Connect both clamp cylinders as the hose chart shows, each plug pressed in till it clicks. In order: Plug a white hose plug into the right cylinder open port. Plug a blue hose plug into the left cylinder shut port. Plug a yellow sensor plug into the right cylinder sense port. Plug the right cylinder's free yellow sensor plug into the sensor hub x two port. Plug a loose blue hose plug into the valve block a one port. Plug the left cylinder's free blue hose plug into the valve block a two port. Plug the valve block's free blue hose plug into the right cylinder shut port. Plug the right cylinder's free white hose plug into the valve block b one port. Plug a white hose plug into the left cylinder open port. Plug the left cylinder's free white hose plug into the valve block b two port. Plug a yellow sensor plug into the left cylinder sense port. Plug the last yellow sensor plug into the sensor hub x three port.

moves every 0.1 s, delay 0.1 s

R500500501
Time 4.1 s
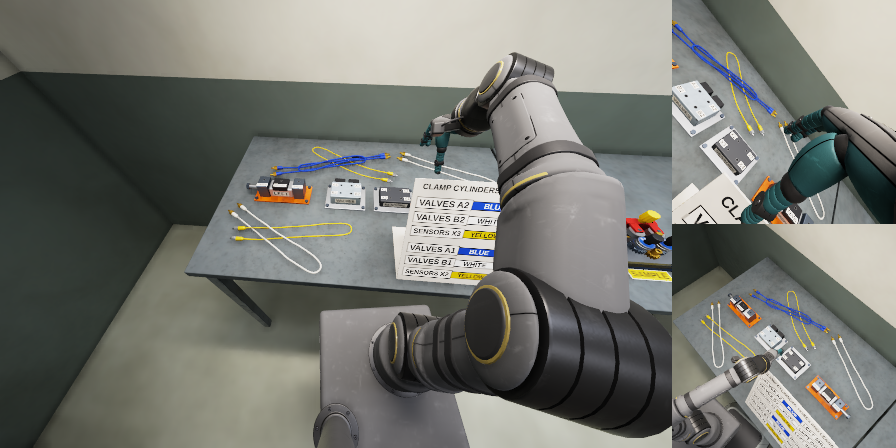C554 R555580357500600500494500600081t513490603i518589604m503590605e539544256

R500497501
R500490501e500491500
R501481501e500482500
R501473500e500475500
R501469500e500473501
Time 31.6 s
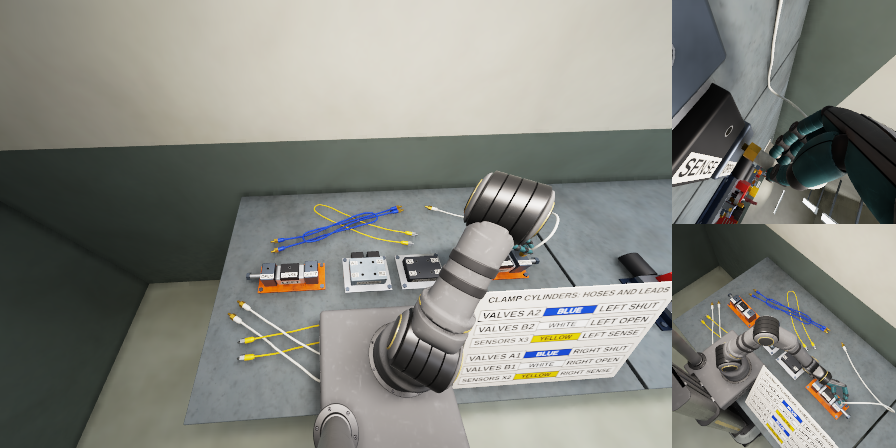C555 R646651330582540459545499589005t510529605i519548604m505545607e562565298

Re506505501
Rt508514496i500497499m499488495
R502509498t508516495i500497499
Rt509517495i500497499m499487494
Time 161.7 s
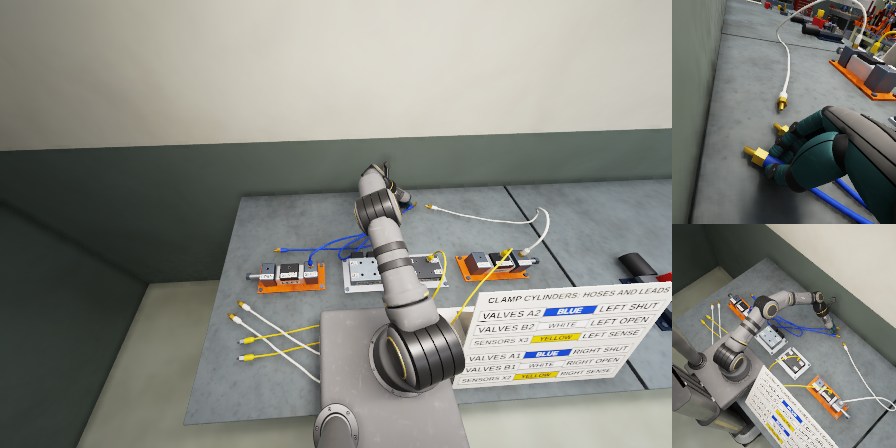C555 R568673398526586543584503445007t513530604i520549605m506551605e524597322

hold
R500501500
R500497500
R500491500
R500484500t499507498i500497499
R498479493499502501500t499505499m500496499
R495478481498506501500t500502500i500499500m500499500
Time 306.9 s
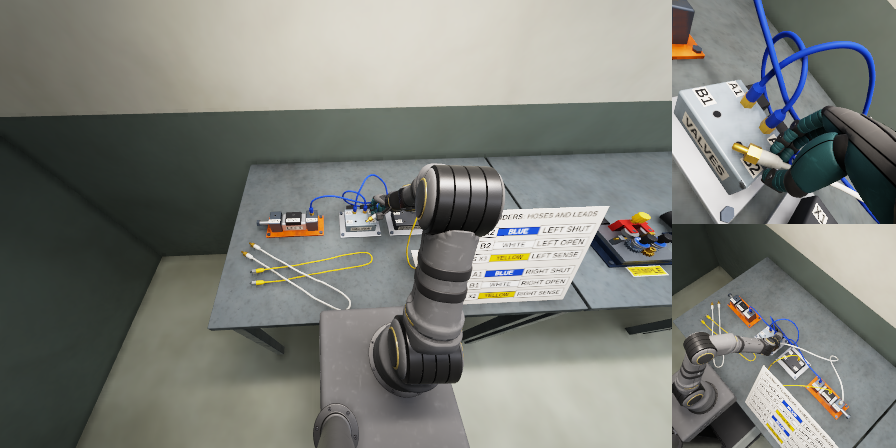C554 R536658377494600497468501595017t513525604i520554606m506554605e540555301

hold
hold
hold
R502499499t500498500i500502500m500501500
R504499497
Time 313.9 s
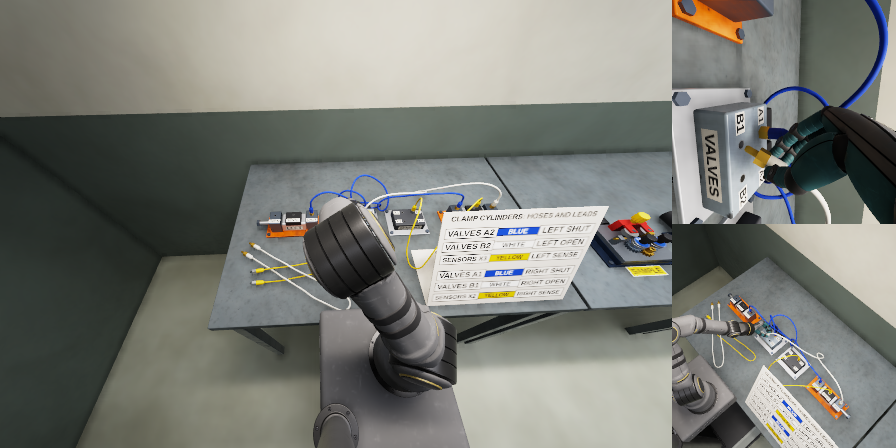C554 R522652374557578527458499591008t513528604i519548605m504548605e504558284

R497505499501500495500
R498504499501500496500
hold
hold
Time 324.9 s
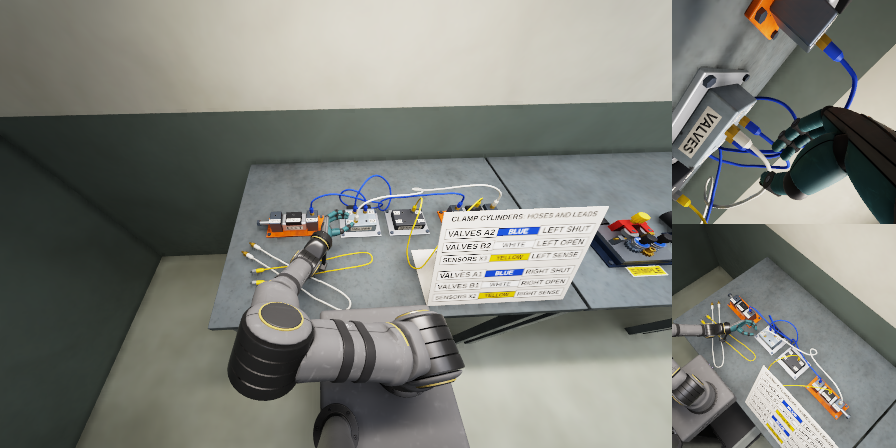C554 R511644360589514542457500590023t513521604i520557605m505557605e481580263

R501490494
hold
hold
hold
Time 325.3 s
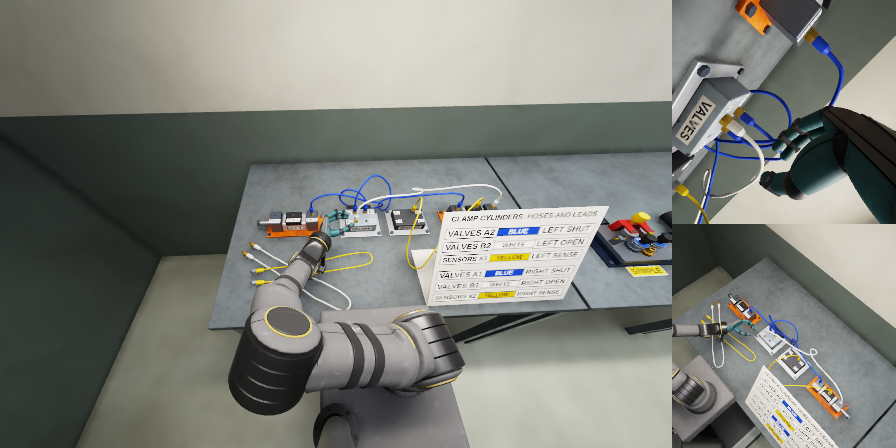C554 R510641358590514542457501590023t513521604i520557605m505557605e484575260

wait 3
R501499501
hold
hold
R493499499501502506500
R483498496502504513500
R470497493503507522500
R461496491503509529500
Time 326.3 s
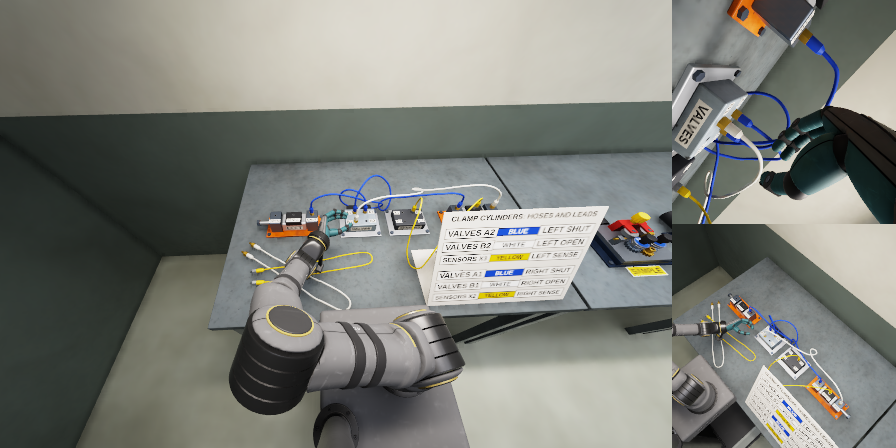C554 R508641357590518541459497591023t513521604i520557605m505557605e485574260

R456496490503511534500
R454495490503511535500
R454495490503512536500
R454495490503512536500
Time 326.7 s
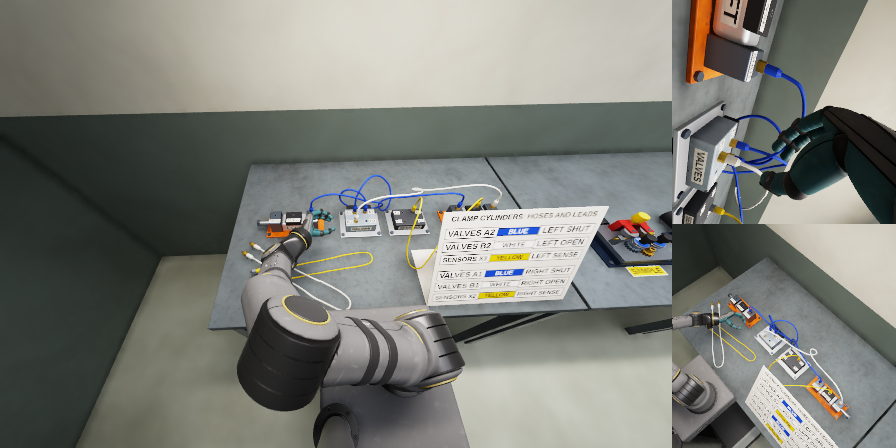C554 R496641354584543533471484594023t513521604i520557605m505557605e490568261

R454496490503512536500
R453498491503512536500
R452501492503511536500
R452505494503511536500
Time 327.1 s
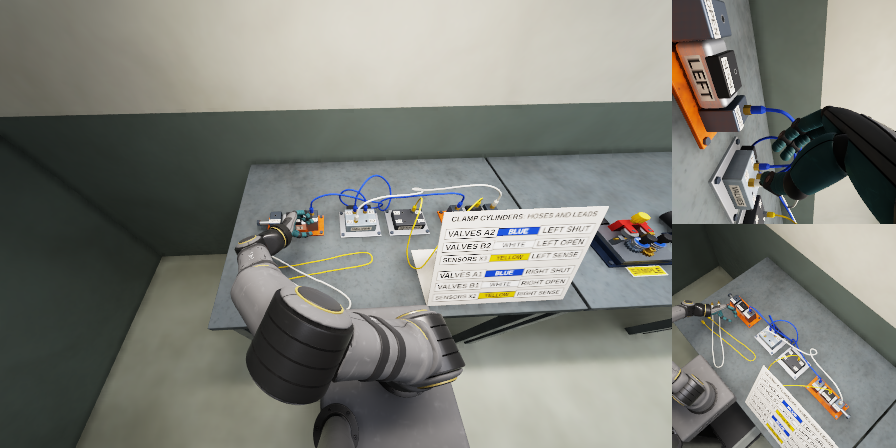C554 R480640350564572525492473596023t513521604i520557605m505557605e493565263

R451509495504511536500
R450513497504512536500
R450516498503512536500
R449518499503511536500
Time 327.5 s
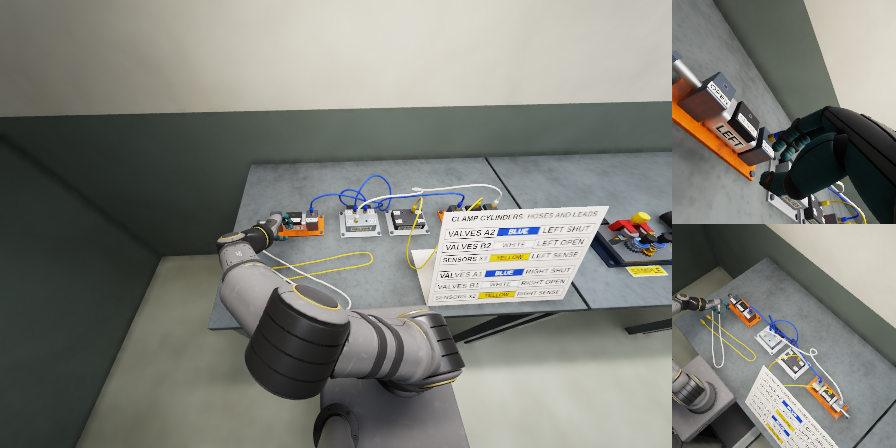C554 R461644348529593523520471594023t513521604i520557605m505557605e491566263

R449521499503511536500
R450524500503511535500
R457527503503509529500
R466528505502507522500
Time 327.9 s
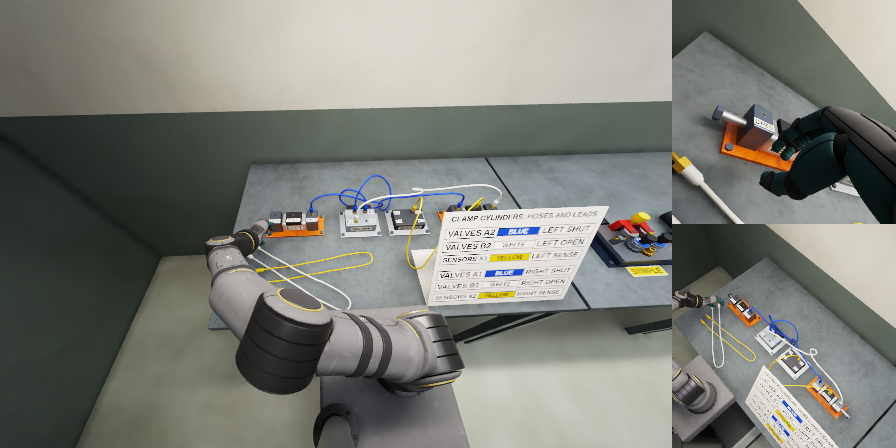C554 R443650347494597524542480589023t513521604i520557605m505557605e486571264

R479521505501504514500
hold
hold
R500501501
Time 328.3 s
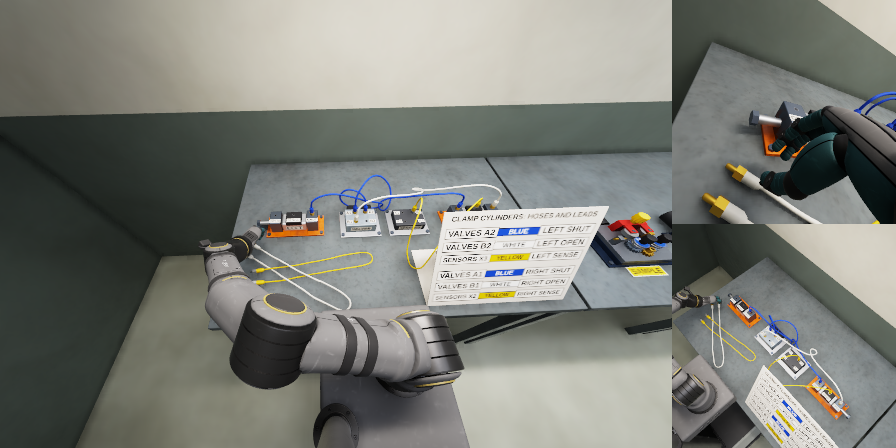C554 R435656347478594527550488586023t513521604i520557605m505557605e483577263

hold
hold
R500506503
R499513505
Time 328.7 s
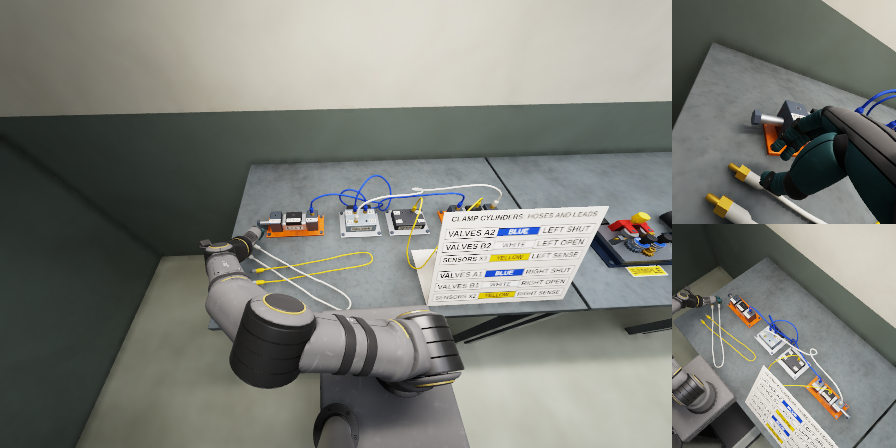C554 R433658349476593527550488586023t513521604i520557605m505557605e482578265

R497522508
R496527510
R497527509
R498524506
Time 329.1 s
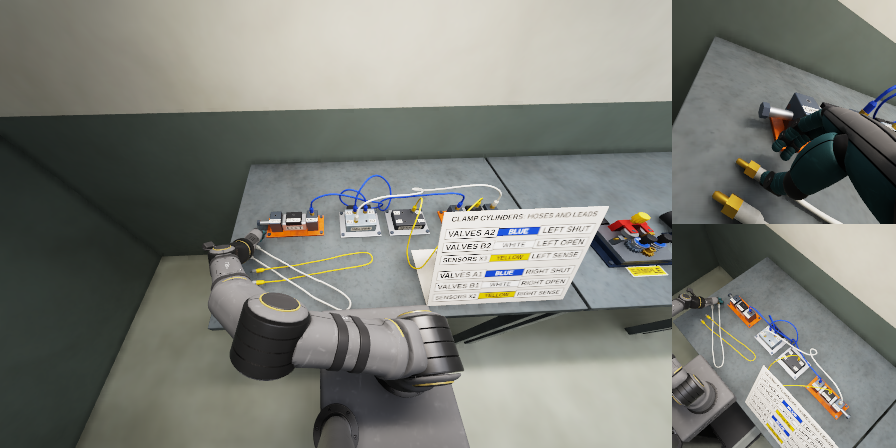C554 R432665351476593527550488586023t513521604i520557605m505557605e480583267

R500518503
R500513501
hold
hold
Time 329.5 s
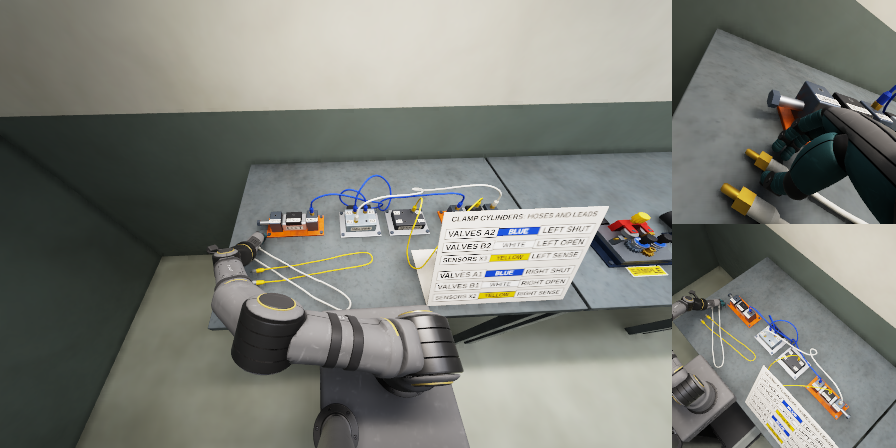C554 R431671352476593527550488586023t513522604i520557605m505557605e478588269

R501504501t499498501
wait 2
Rt499503500i500496500m500495500
hold
Rt499503500i500495500m500495500
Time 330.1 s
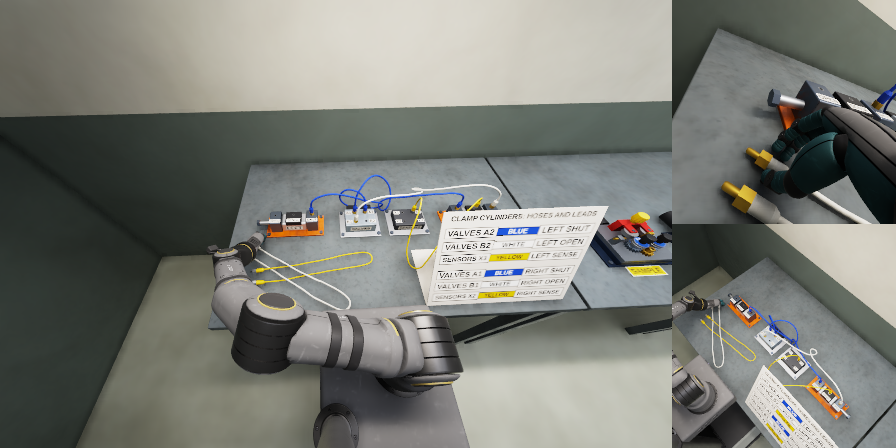C554 R431671352475593527550489586019t513524604i520556605m505555605e477588269

Rt499503500i500495500m500495500
Rt499503500i500495500m500495500
Rt499503500i500495500m500495500
Rt499499500m500495500
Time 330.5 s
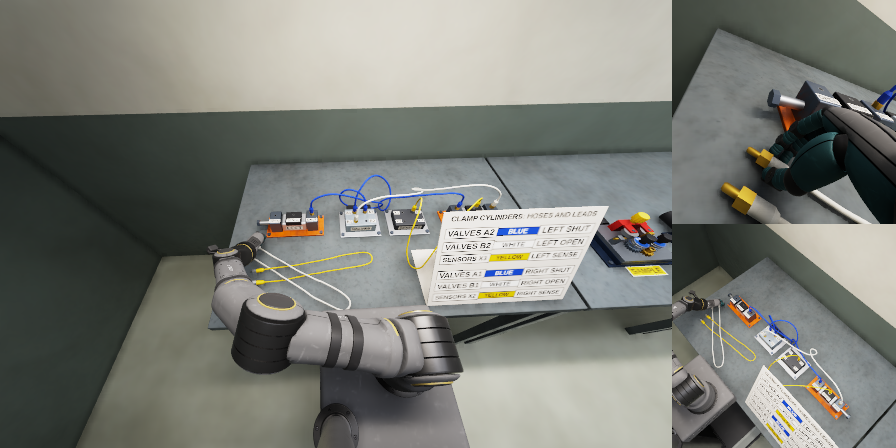C554 R431671352476593527550488586012t514526605i520550606m505550605e477588269

Rt499501500i500499500m500499500
Rt500510497i499496498m500496498
Rt501518494i498492497m499493496
Rt501523491i498489496m499490495
Ri498489496
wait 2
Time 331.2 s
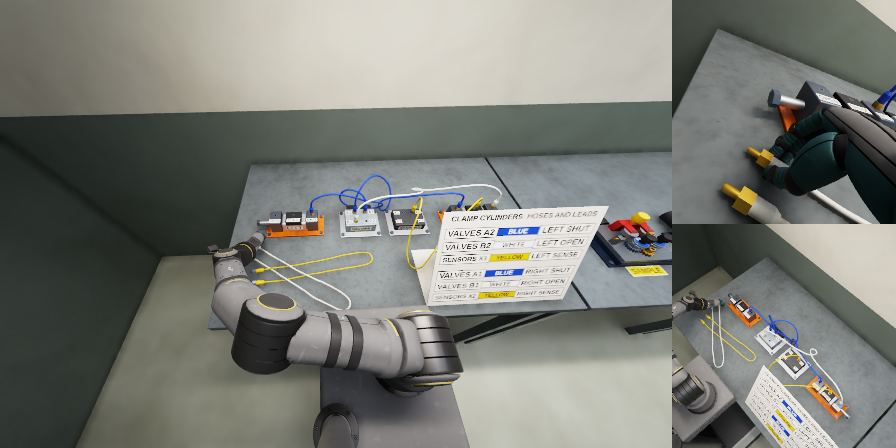C554 R431671352476593527550488586008t514528604i520549605m505549605e477588269

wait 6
R501501500
R501498500
R501492501
R501485501
R502480501499498497500t501514495i499492497m500493497
R502478501496495493500
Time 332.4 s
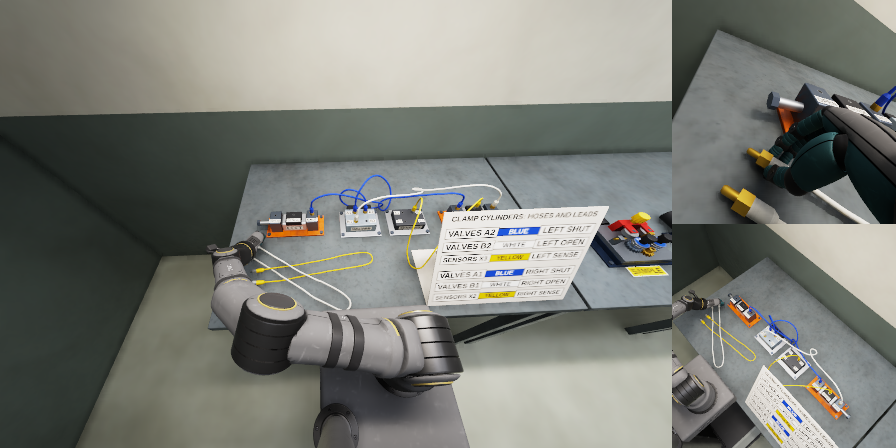C554 R431669352476593527550488586008t513528604i520549605m505549605e478587269

R504476502492490487500
R505471504488485481500
R505467505486481477500
R506465506485479474500
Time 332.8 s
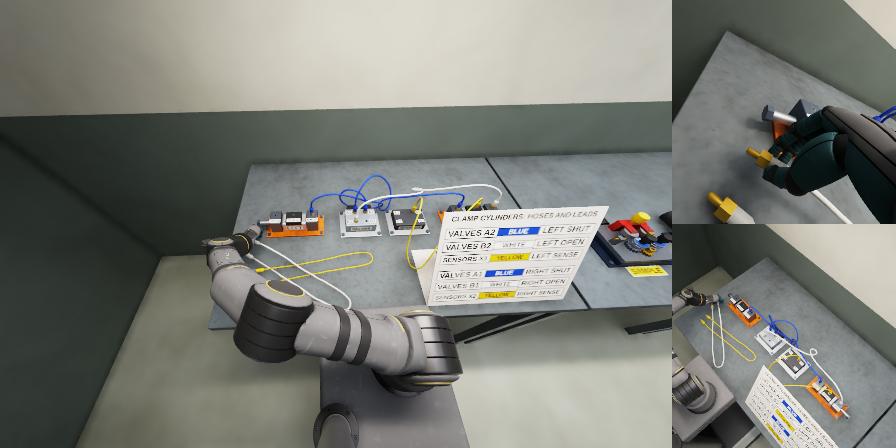C554 R432663352483596521543488589008t513528604i520548605m506549605e481581272

R505467507487478473500
R506470509490477472500
R505475510495476472500
R506480512499475472500
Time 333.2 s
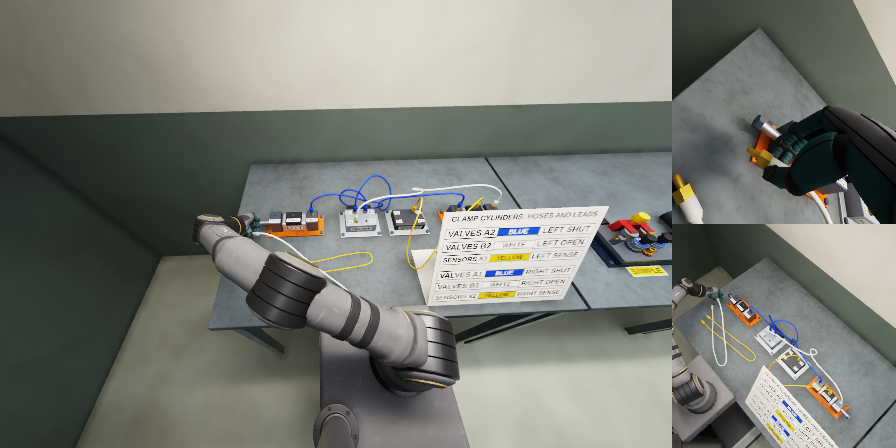C554 R434651354513599504515494599008t513528604i520548605m506549605e485577280

R505485513503475472500
R506487514505475473500
R506489514507475473500
R506489514507474473500
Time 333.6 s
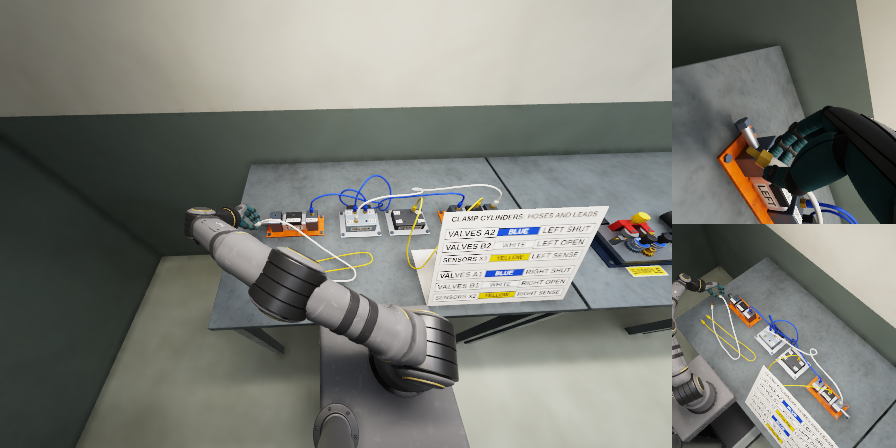C554 R437646357538592510489493599008t513528604i520548605m506549605e484578282

R506489514507474473500
R506490514507474473500
R508491516509475473500
R511493518512476473500
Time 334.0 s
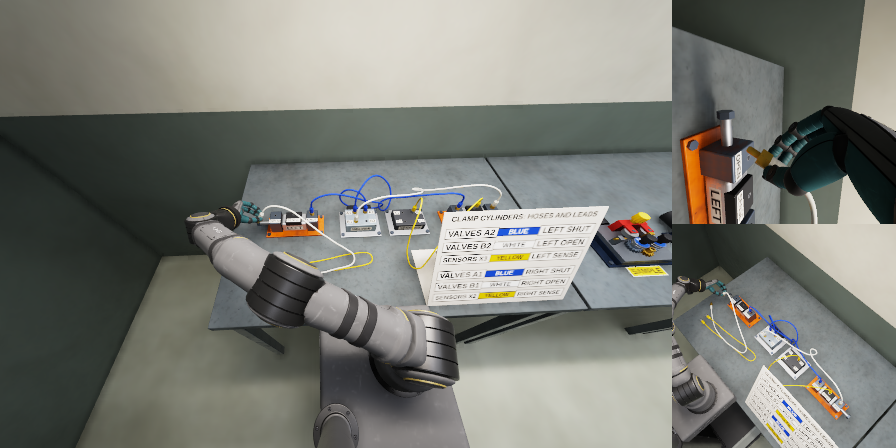C554 R439641363559573534456494589008t514528604i520549605m506549605e484578280

R514495520515478474500
R517498523518479475500
R516508521516483479500
R511522515512488486500t501515495i498491497
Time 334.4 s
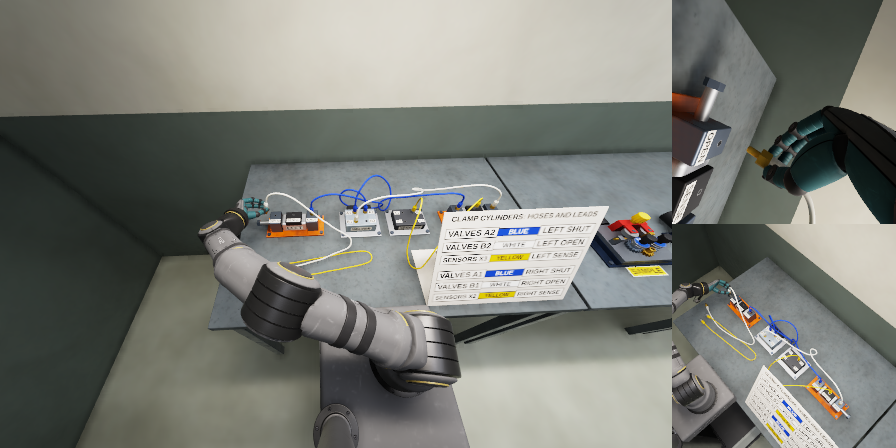C554 R443639369565551556435498576008t514528604i520549605m506549605e483579276

R506526508t502518494i498490496m499492496
R503519504t501514496i498492497m499493497
R502509502501499499500t501515495i498491497
R502503501
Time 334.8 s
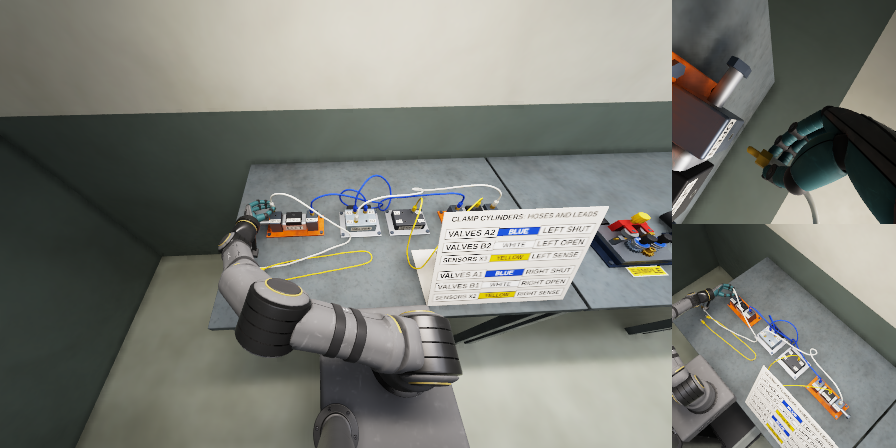C554 R446645374563532570426500567008t514527604i520549605m506548605e479586273

Ri499492497
Rt500515495m499494497
hold
hold
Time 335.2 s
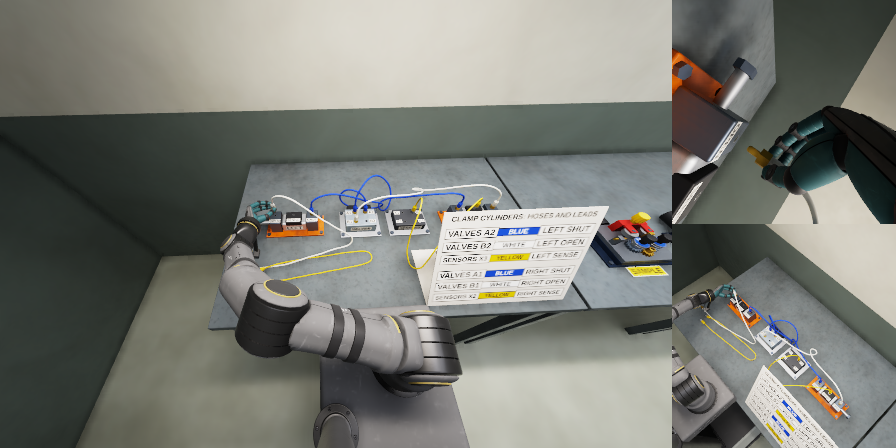C554 R446646374563532571425500567008t515527604i520549606m505548605e479586273

hold
hold
hold
hold
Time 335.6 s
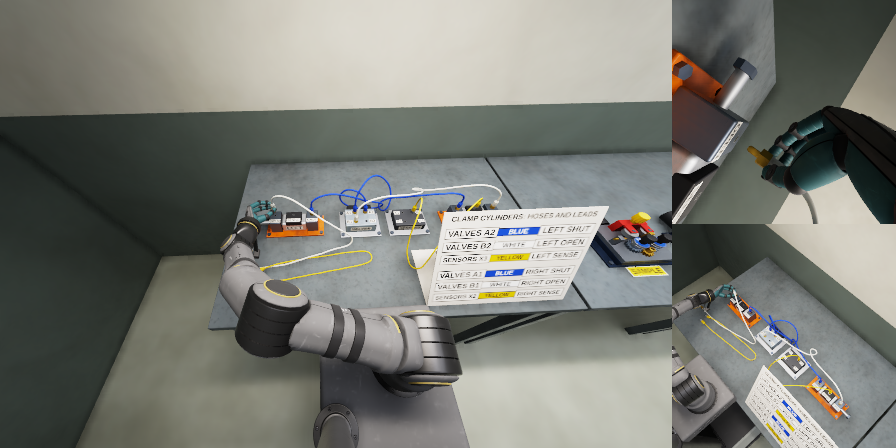C554 R446646374563532571426500567008t515527604i520549605m504548605e479586273

R500502500498500499500
R500504500496500497500
R499506501496500497500
R499507501496500497500
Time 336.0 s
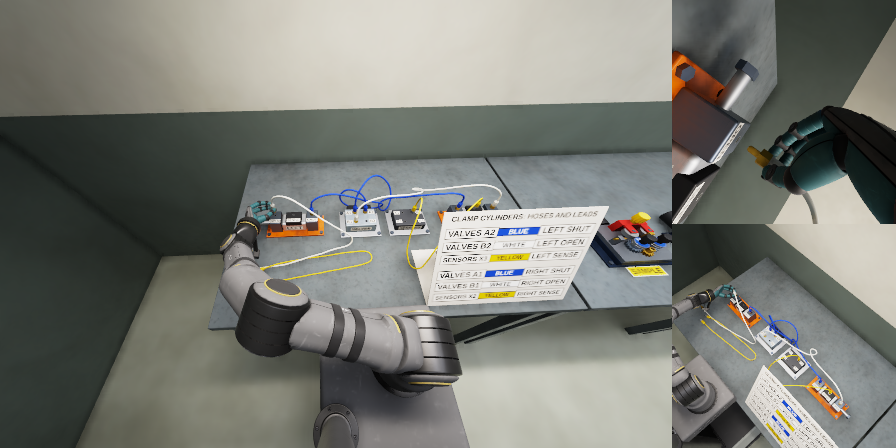C554 R446646374563532570426501567008t515527604i520549605m504548605e479586274

R500507501
R501506501t499515495m500495498
R501506500
R501506500
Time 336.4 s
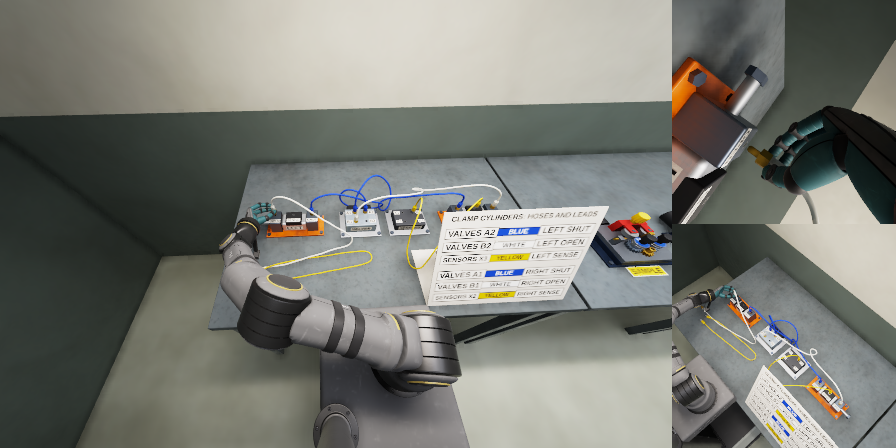C554 R446649375565533569426506567008t514527604i520549605m504548605e479587276

R501507500
R501507500
R501507500
R501507500t500516494i498491496m500493496
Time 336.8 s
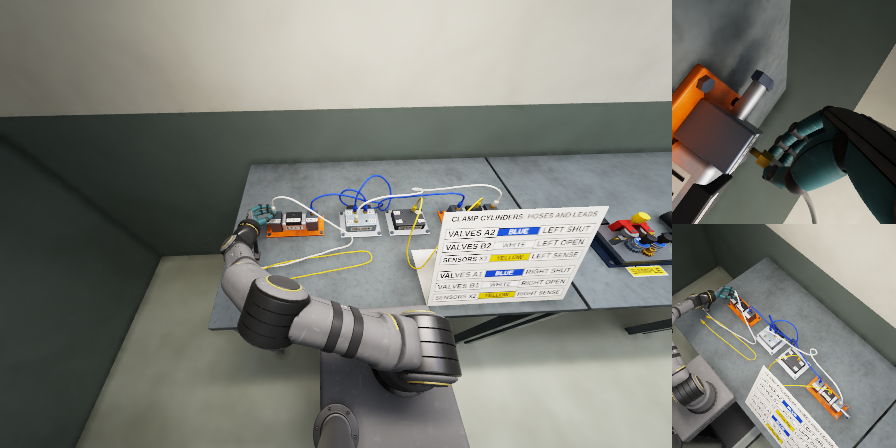C554 R445651374565533569426506567008t513528604i520548605m505548605e478588276

Rt501519493i498489496m500492496
R502505501t502521491i498489495m500491495
R502504501t503521492m500491496
hold
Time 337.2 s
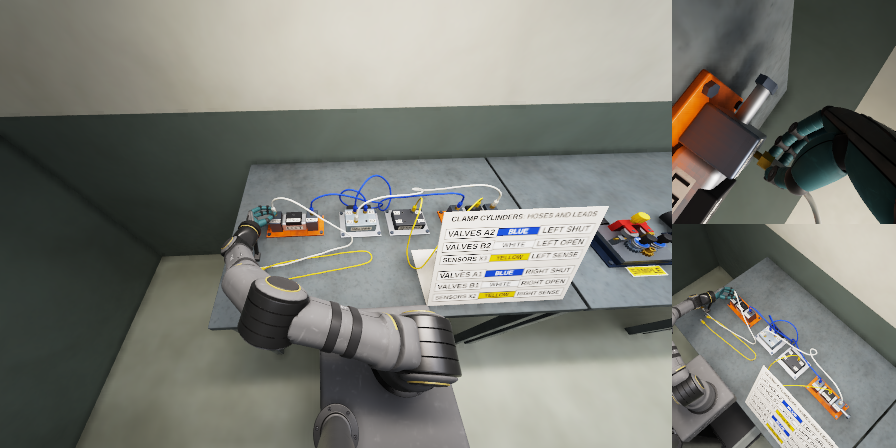C554 R445652374565533569426506567008t512528604i520548605m505548605e478589276

hold
hold
hold
hold
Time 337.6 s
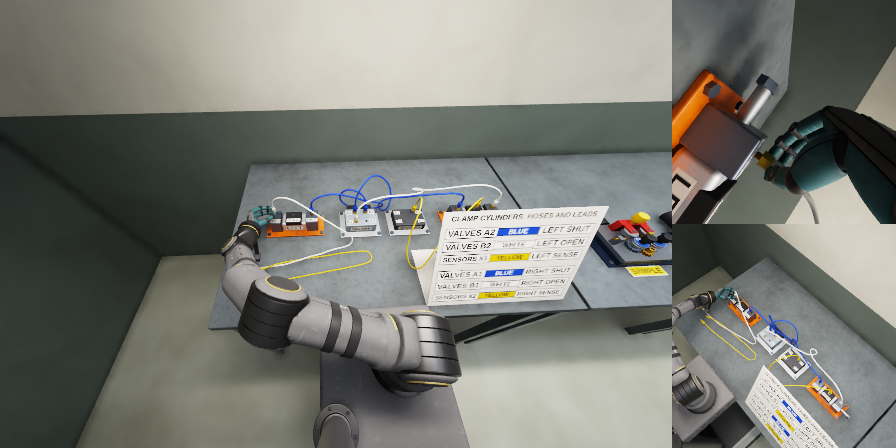C554 R445652375564533569426506567007t512528604i520548605m505548605e478589276

hold
Rt504521492
Rt503517494i498491497m500493497
Rt501507498i499497499m500497499
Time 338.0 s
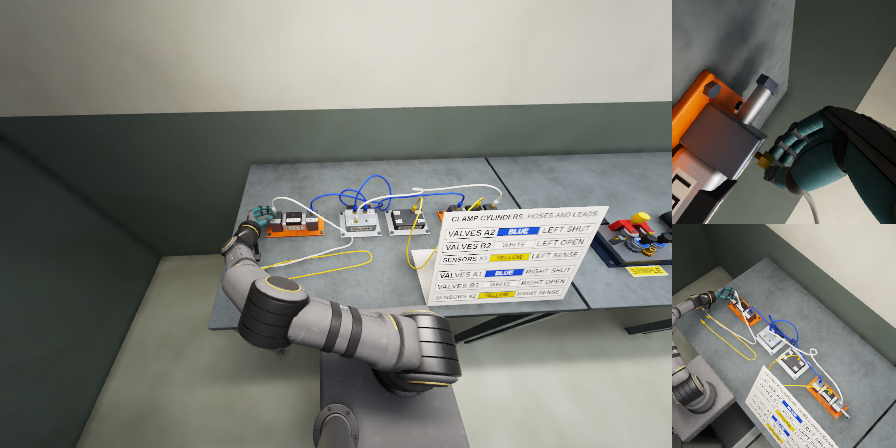C554 R445652375564533569426506567007t512528604i520548605m505548605e478589276

Rt500499500i500501500m500501500
Rt500499500
Rt500499500i500502500m500502500
Rt500498500i500502500m500503500
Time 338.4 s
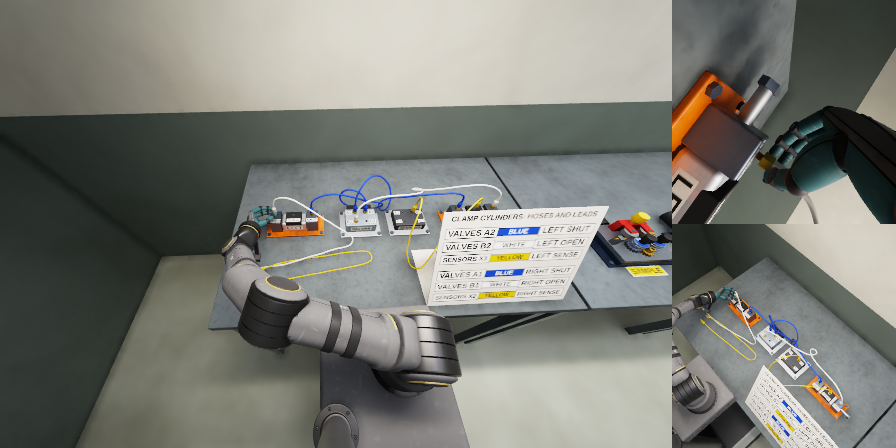C554 R445653374565533569426506567011t511526604i520549605m505549605e478589276

R501499501t500497500i500504500m500504500
R501499501t501497500
hold
Rt501500500m500502500
Ri500501500
R501498500
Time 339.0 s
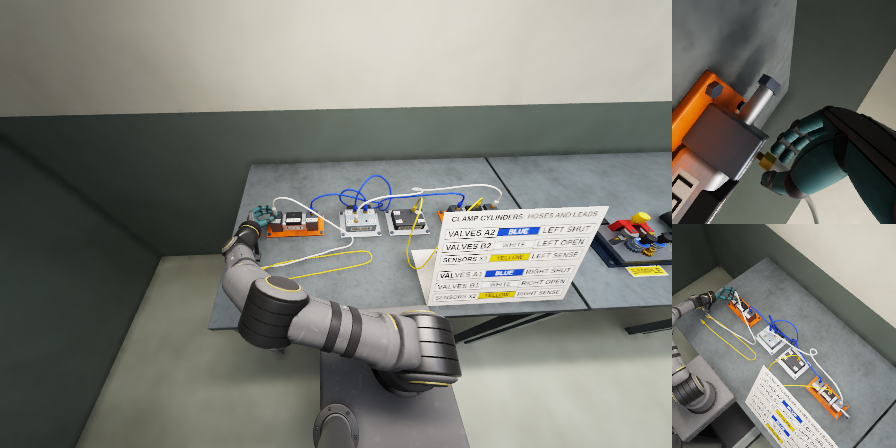C554 R445653375565533569426506567019t512523604i520554605m505554605e478589276

R501497500i500501500
R501493501505500498500
R501488501511500495500
R501487502514500493500
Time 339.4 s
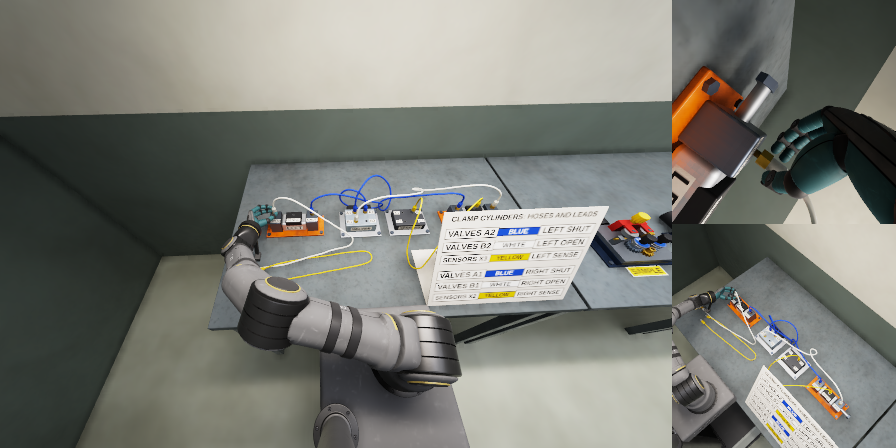C554 R445652375565532569426506567019t512523604i520554605m505555605e478589276

R502489503515500493500
R501493502511499495500
R501496502
hold
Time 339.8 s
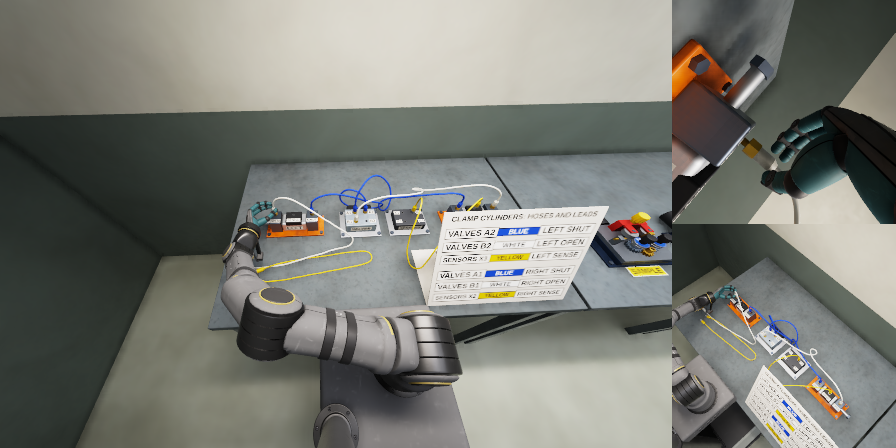C554 R446648375566515573426501567019t512523604i520555605m505555605e476594273

R501499501501500500500
hold
hold
R501499500t500505500i500496500m500495500
hold
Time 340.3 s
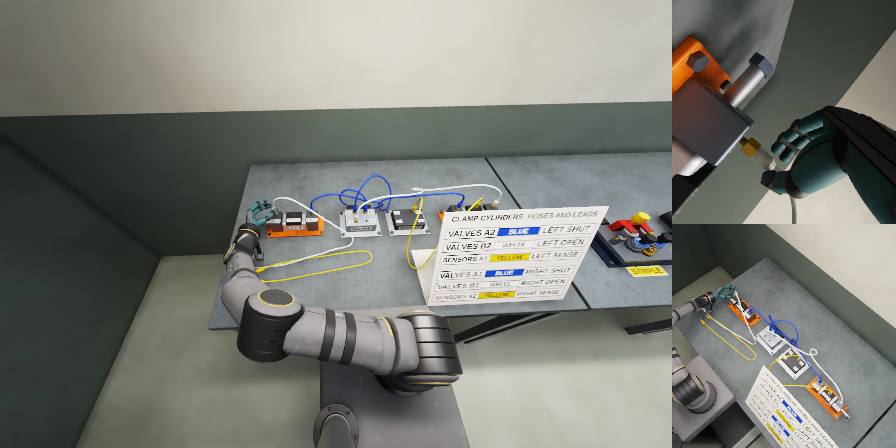C554 R446647375566514574426500567019t512523604i520555605m505555605e476595272

Rt500505500m500495500
R501500500t500499500i500496500m500495500
Rt500499500i500496500m500495500
Ri500496500m500495500
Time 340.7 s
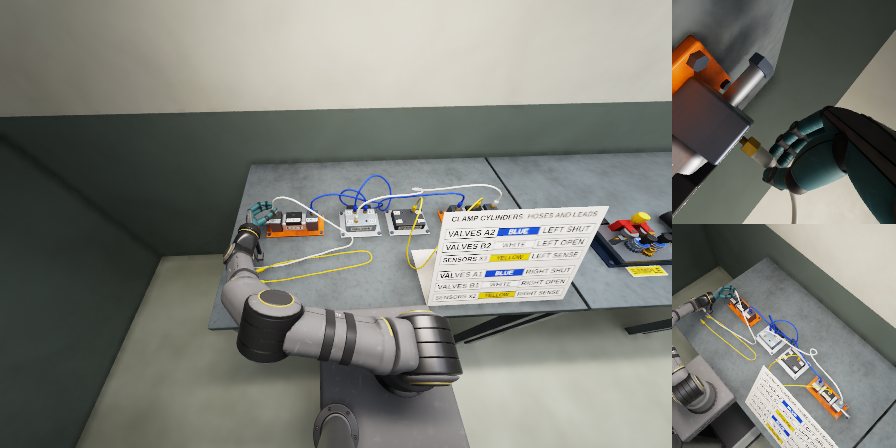C554 R446647375566514574426500567010t512526605i520550605m505548605e476595272

Ri500496500m500495500
Rm500496500
Rt502515496i499495498m500495497
Rt503526490i498489495m499490494
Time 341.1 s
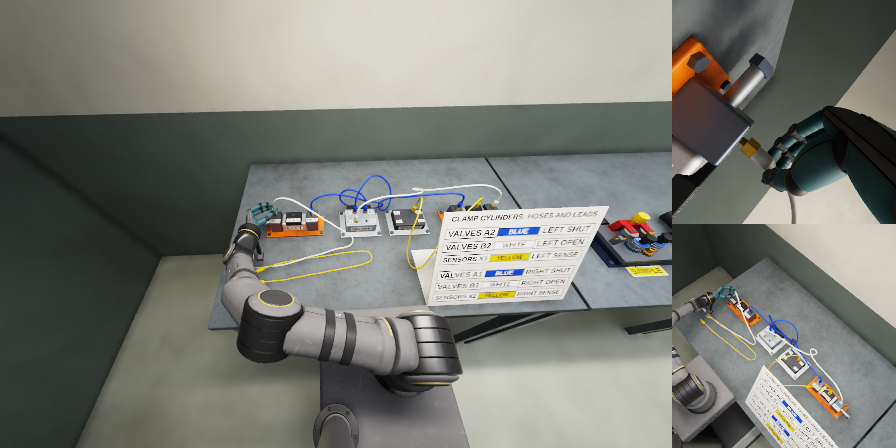C554 R446647375566514574426500567007t512525605i520547606m505543606e476595272

R501500500t503521492i498491496m499493495
Rt503520493
Rt503521492m498492495
Rt503522492i498490496m499491495
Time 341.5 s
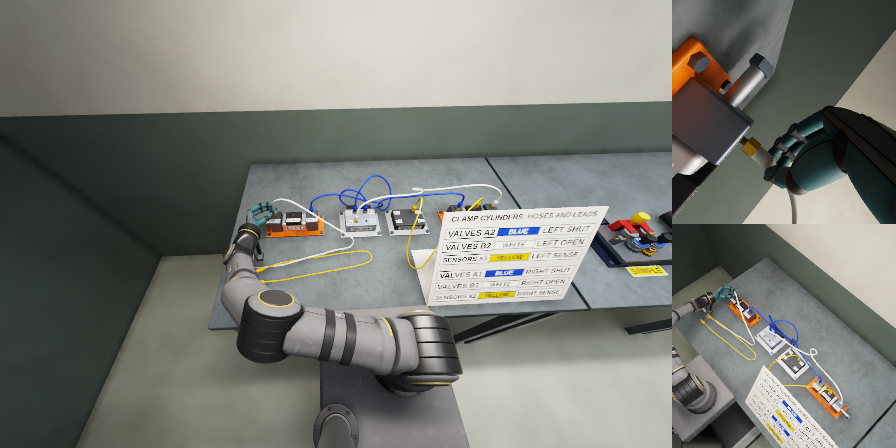C554 R446647375566514574426500567004t512528604i520547605m505543605e476595272

Rt503522491i498489496m499490495
R500500500t503523491
Rt504525490i497487495m499489494
Rt505528488i497486494m501488493
Rt506531485i496485493m501486492
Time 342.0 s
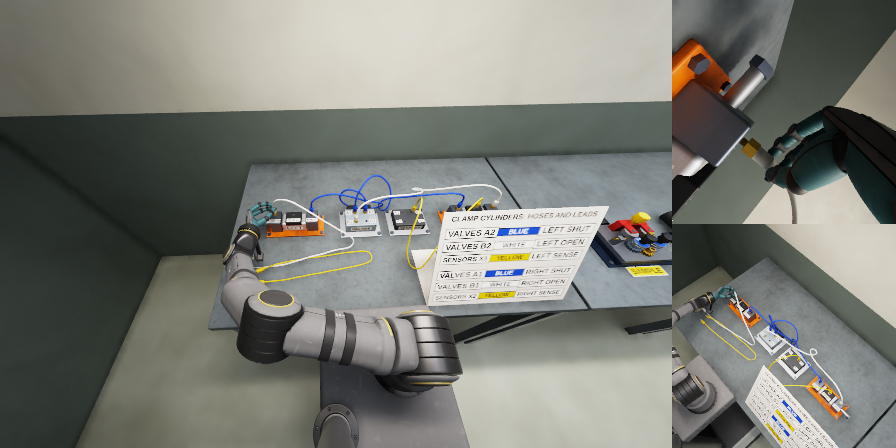C554 R445648375566514574426500567004t511528604i520546605m503543605e476595272

Rt505534483i496483492m498484491
Rt506537480i497481491m497483489
R501501501t506539478i500481491m498481488
R501503501i498480490
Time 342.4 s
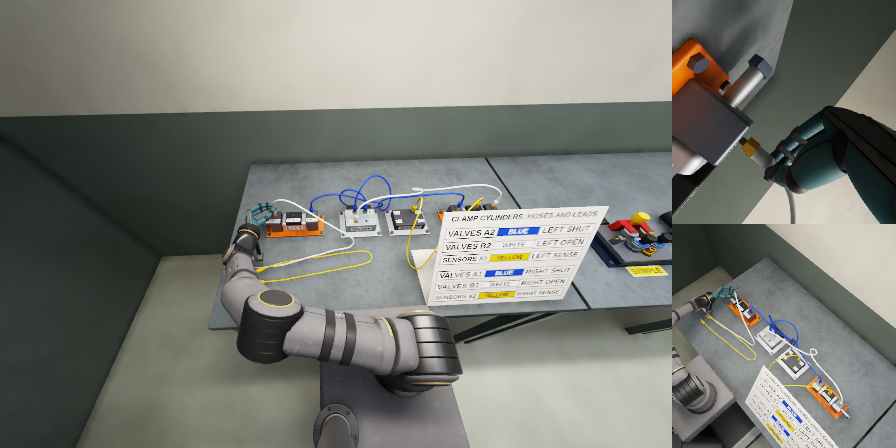C554 R445647375566514574426500567003t512528605i517545605m505543605e476595272

R502505501t506539477
R501506501m498480487
R501507501i496479489
R501507501
